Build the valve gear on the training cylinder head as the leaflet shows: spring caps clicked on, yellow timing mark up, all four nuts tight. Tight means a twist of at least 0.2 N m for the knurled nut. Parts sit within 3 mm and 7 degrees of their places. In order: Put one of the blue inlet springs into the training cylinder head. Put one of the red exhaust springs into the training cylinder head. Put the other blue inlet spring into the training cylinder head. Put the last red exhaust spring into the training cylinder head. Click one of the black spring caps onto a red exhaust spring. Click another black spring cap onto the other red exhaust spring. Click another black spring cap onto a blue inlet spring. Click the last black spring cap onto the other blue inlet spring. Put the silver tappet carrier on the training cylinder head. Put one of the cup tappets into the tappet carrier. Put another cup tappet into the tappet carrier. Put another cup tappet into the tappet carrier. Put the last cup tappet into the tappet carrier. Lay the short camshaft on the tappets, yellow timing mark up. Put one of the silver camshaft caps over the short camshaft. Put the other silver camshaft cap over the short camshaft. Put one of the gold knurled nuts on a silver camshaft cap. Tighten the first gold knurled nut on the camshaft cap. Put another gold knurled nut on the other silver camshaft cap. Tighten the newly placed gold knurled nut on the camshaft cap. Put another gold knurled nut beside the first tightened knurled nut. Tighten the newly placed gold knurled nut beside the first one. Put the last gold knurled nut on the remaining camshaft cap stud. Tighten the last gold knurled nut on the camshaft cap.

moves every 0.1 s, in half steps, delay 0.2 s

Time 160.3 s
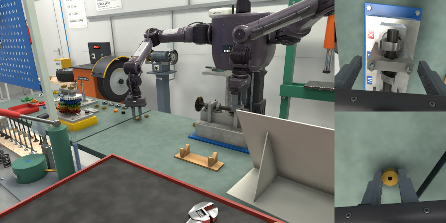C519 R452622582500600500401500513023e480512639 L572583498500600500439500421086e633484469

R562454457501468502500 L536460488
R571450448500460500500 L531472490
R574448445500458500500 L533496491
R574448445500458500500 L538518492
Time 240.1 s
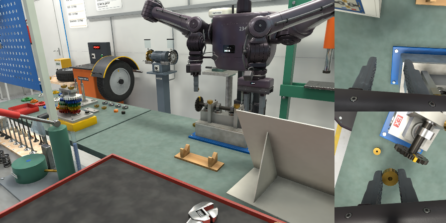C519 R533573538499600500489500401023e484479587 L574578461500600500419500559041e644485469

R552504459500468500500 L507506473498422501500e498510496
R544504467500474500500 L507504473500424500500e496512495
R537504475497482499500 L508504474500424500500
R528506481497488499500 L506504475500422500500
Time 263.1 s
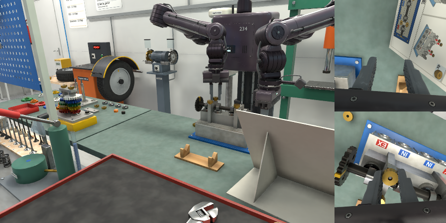C519 R551581522500600500599500483023e494486562 L578583442500600500438500421041e645493466

R497500503500406500500
R495500504498388501500e512476501
R497500503498384501500
R502498504500384500500
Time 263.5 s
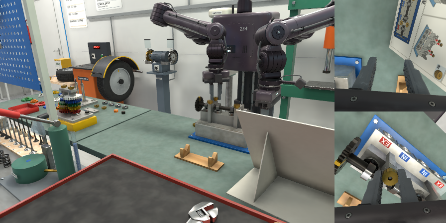C519 R551581522500600500598500519025e495485562 L578583442500600500438500421041e645493466

R503498503500386500500e516472502
R503498501500386500500
R500500504500386500500
R499500503500386500500e514478502
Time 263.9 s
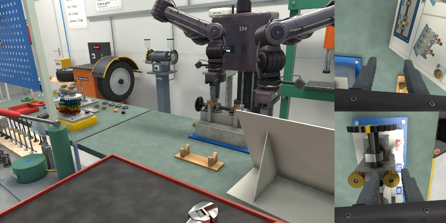C519 R551581522500600500549500587033e497479563 L578583442500600500438500421041e645493466

R499498503498386501500
R499498503498386501500e517474503
R500498504500386500500
R500498504500388500500e519476503
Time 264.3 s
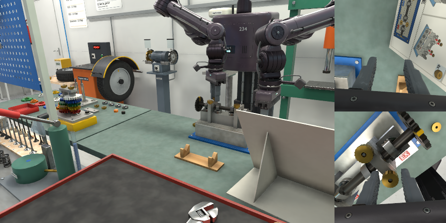C519 R551581522500600500464500593033e501474564 L578583442500600500438500421041e645494466

R501498502500388500500
R501500502500386500500e522476501
R500500504499386498500
R500498504499386498500e522476505
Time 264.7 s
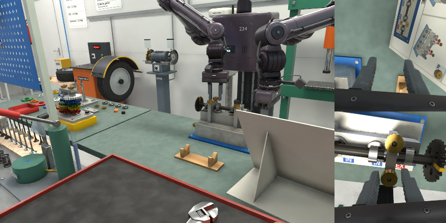C519 R551581523500600500410500543033e505468564 L578583442500600500438500421041e645493466

R499498503500386500500
R499498503498386501500
R501498502500388500500e528478503
R499500503500388500500
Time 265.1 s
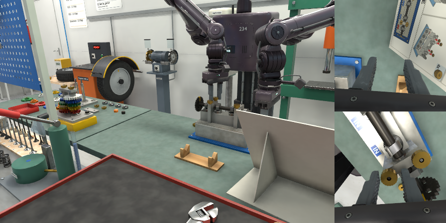C519 R551581523500600500414500449033e511462565 L578583442500600500438500421041e645493466

R499500503500386500500
R500498504500386500500e534478502
R500498504500386500500
R502498504499386498500
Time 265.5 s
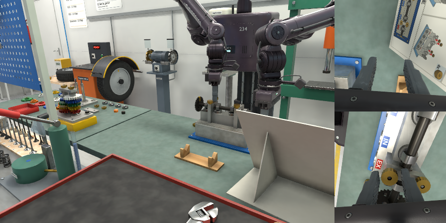C519 R551581522500600500483500401033e517458566 L578583442500600500438500421041e645494466

R499500503499394498500e533484500
R499500503500436500500
R500498504500478500500
R499498503
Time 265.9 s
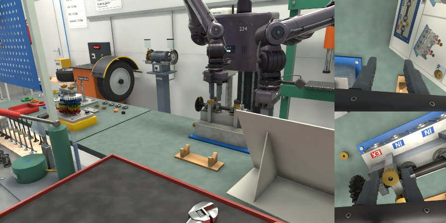C519 R551581523500600500555500417033e525453567 L578583442500600500438500421041e645493466

hold
R499500503500500500467
hold
hold
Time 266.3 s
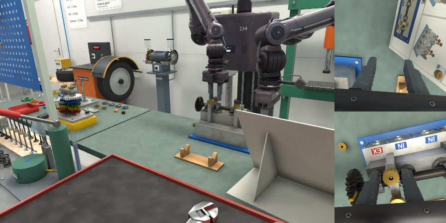C519 R551581522500600500570500429033e526452567 L578583442500600500438500421041e645493466

R502498504
hold
hold
R498498505500508500500
